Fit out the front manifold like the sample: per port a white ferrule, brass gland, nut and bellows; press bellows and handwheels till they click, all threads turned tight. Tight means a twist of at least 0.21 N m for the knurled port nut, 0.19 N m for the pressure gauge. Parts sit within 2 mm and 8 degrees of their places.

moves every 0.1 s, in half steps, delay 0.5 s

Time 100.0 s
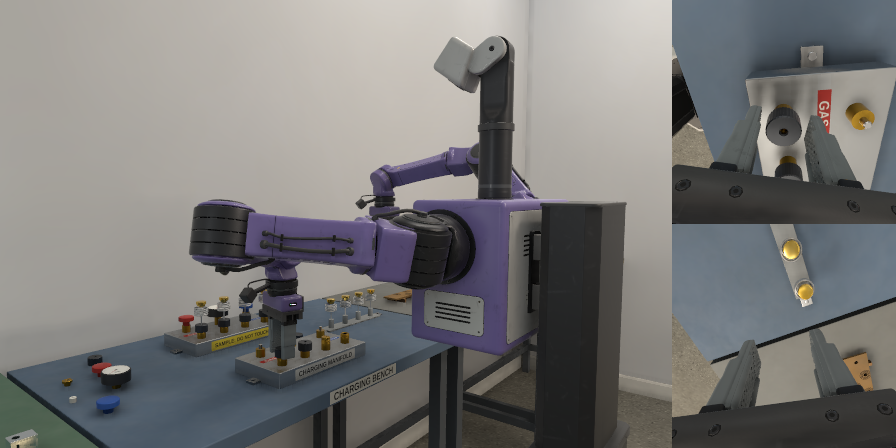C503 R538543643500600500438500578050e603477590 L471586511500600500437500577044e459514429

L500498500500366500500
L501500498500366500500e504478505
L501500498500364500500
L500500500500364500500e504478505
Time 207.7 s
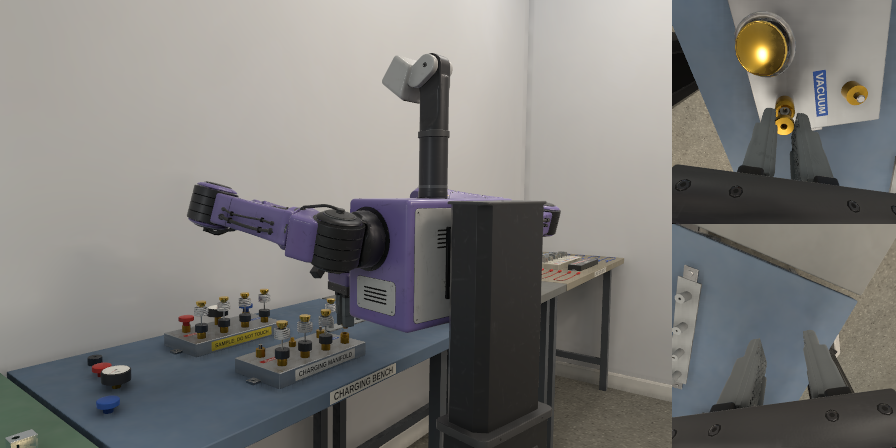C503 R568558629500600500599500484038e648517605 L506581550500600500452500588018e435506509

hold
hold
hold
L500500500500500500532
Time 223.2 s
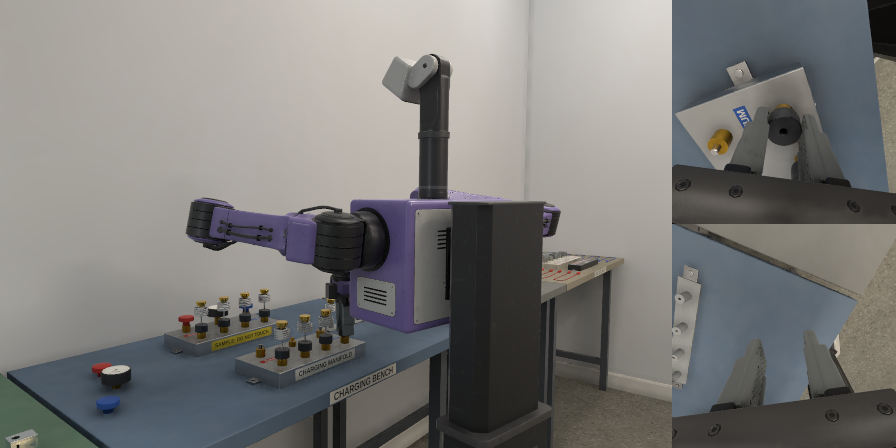C503 R569558629500600500599500484038e647518605 L506585550500600500530500405031e434514509

hold
hold
L500500500500476500500
L500500500500434500500e503484502
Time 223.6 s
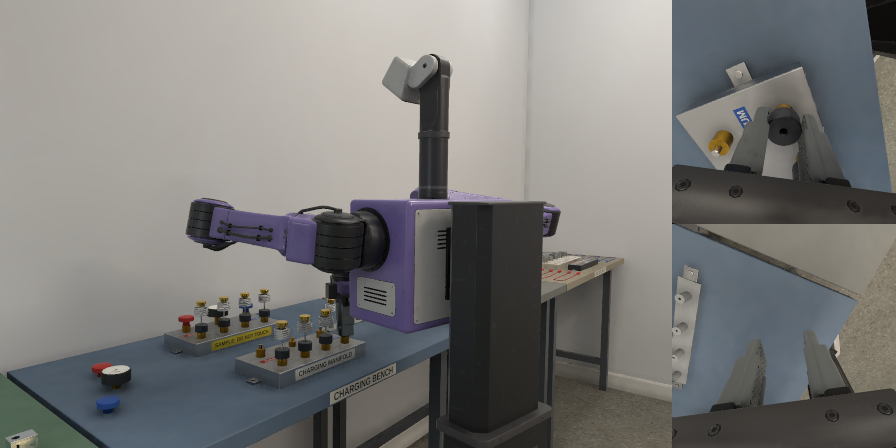C503 R569558629500600500599500484038e647518605 L506585550500600500529500404031e434514509

L500498500500396500500
L500498500500374500500e510468506
L500500500500368500500
L500500500500366500500
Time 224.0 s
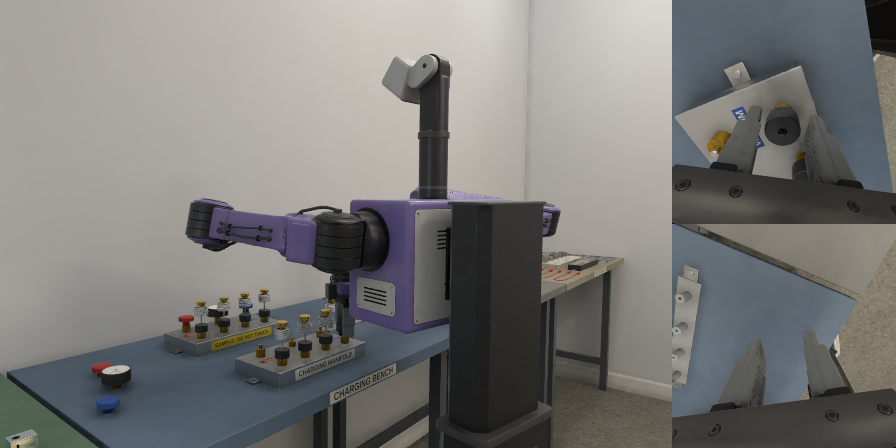C503 R568558629500600500599500484038e647518605 L505586550500600500529500404044e434515509

L500500500500364500500e515460507
L500500500500364500500
L500500500500364500500
L500498500500364500500e517456504
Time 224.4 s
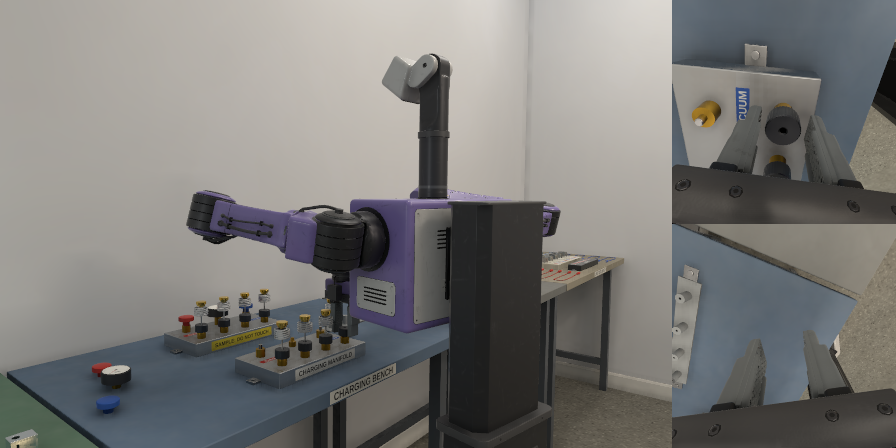C503 R568558629500600500599500484038e647517605 L506586550500600500576500435044e435510509

L500498500498364499500
L500500500498364499500e518458505
L500500500498366499500
L500500500500366500500e525454506
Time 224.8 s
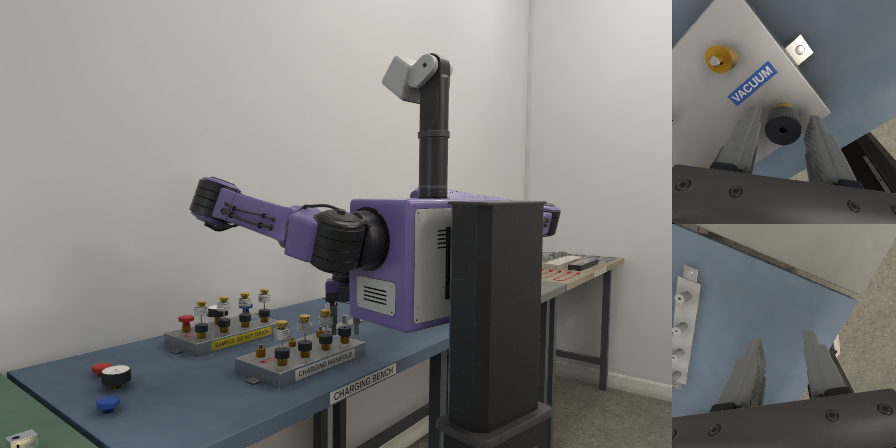C503 R568558629500600500599500484038e647517605 L506586550500600500598500518044e438502510

L500500500500364500500
L500500500500364500500e530454505
L498500499498364499500
L500500500498364499500e536452504
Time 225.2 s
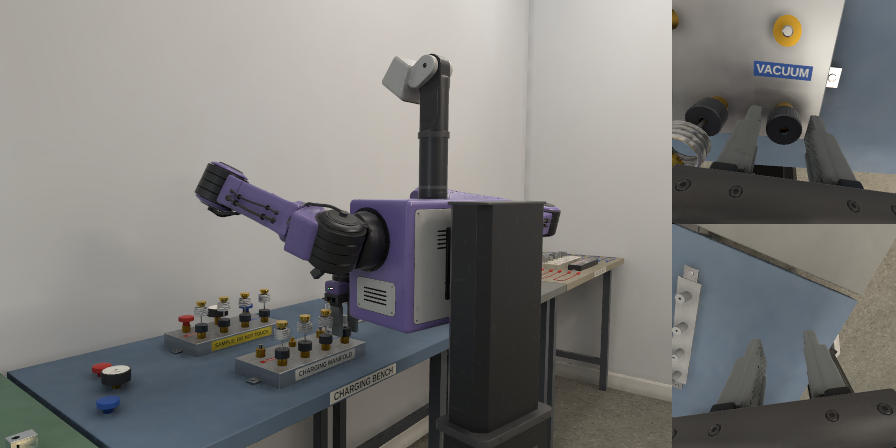C503 R568558629500600500599500484038e647518605 L506586550500600500565500576044e440496511

L500498500498364499500
L500500500499366502500e544450505
L500500500499366502500
L500500500500364500500
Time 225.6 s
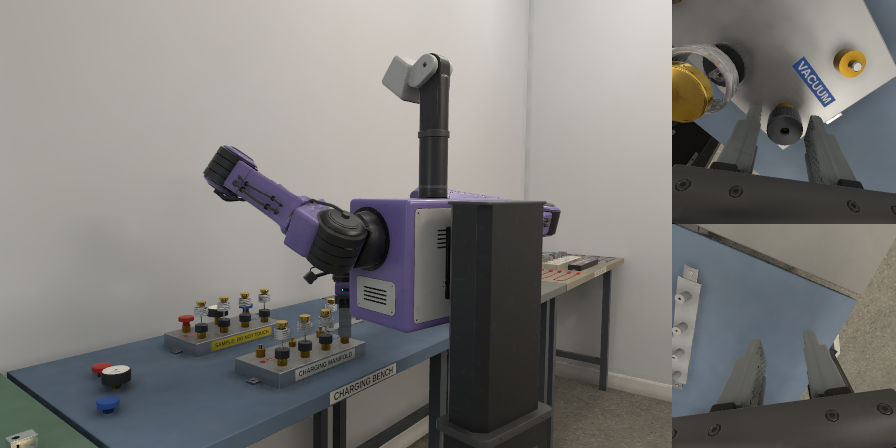C503 R568558629500600500599500484038e647517605 L506586550500600500492500600044e444488512

L500498500500364500500e557448501
L500498500500364500500
L501500498500366500500
L498500499500366500500e568454501
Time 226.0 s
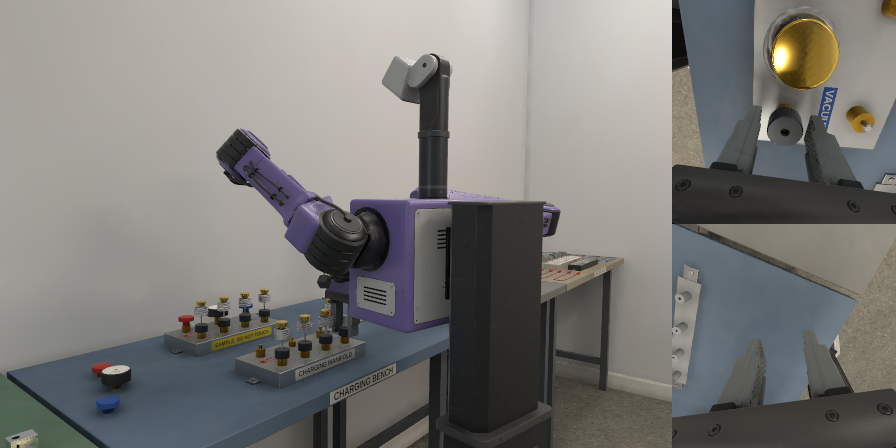C503 R568558629500600500599500484038e647518605 L506586550500600500418500557044e453477513

L500500500501388498500
L500500500501430498500
hold
hold
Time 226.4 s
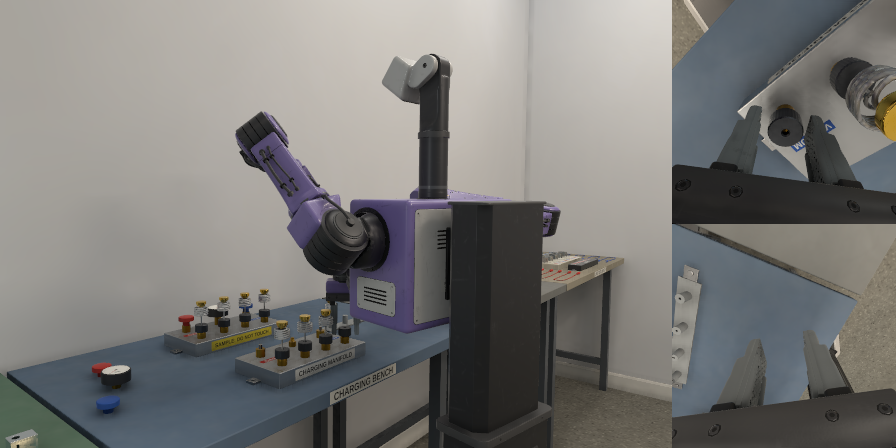C503 R568558629500600500599500484038e647518605 L506586550500600500400500492044e461471513

L498500499500498500500
hold
hold
L500500500500500500460
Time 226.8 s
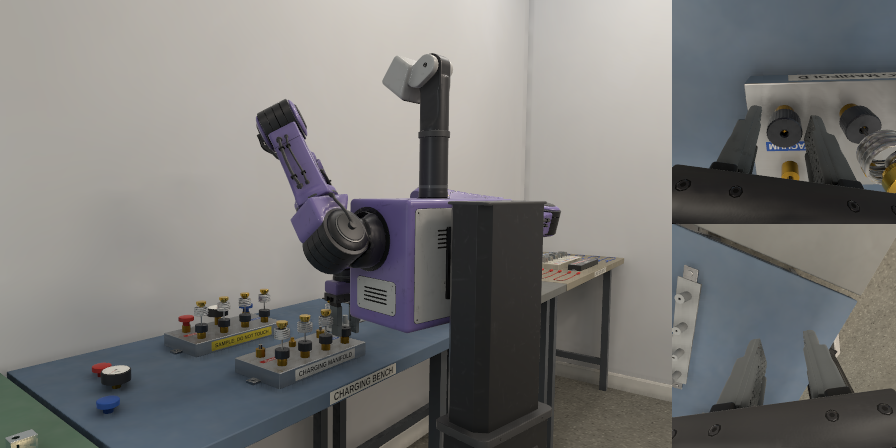C503 R569558629500600500599500484038e647517605 L506586550500600500421500438044e471464513

L500500500500500500460
L500500500500500500469
hold
L500500500500508500500
L500500500500546500500
